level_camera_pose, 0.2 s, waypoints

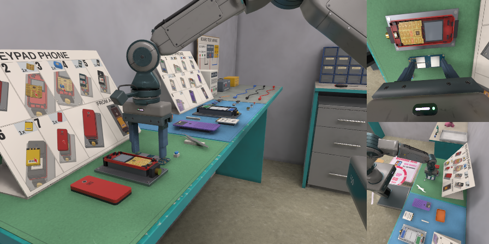R -87 230 575, 0 100 0, -90 0 44, 70. Camera 255, 0 27 96, 100 1 0
R478557394500600500410500544070

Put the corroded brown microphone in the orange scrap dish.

R479549391499600500411499545030
